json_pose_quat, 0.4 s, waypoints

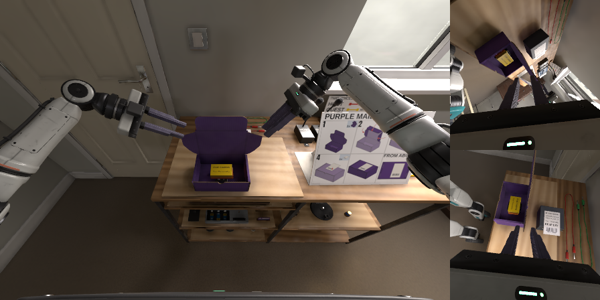R 583 -156 216, 0 54 -84, 100 -1 0, 30. L 548 152 245, 16 -82 -56, 89 -13 44, 30. Base. Head 0 47. Camera 150 0 572, 68 0 -73, 0 -100 0
{"right": {"position": [0.583, -0.156, 0.216], "rotation": [0.202, -0.680, -0.676, -0.200], "gripper": 0.030}, "left": {"position": [0.548, 0.152, 0.245], "rotation": [0.432, 0.726, 0.501, -0.188], "gripper": 0.030}, "base": [0.000, 0.000, 0.000], "head": [0.002, 0.820]}

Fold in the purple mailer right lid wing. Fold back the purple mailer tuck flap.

{"right": {"rotation": [0.201, -0.680, -0.676, -0.201]}, "left": {"position": [0.582, 0.140, 0.262], "rotation": [0.430, 0.592, 0.563, -0.384]}, "head": [0.000, 0.819]}
